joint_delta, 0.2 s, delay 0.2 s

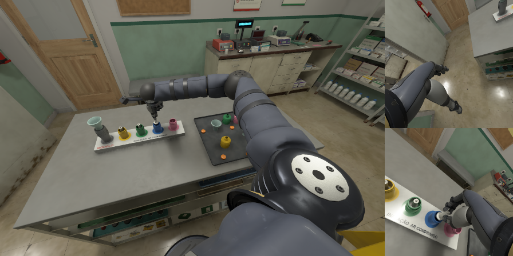R joints 91 43 -99 90 53 -73 81, 653 -259 133, 1 -2 -100, 90 -43 2, 7, tips 16 35 125, 24 57 126, 7 57 126, -10 41 61, -21 40 55. L joints -30 68 72 118 84 -98 7, 349 505 295, 0 0 -100, -100 0 0, 96, tips 15 12 123, 21 -106 124, 4 -106 125, -13 -107 122, -28 -104 102. Torso joints 730. Base. Head -41 45. Camera 112 -53 584, 54 -46 -70, -65 -76 0

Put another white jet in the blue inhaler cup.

R491492489510463492524493t501506498i499497499m500497499r500500500l500500500 B500500500
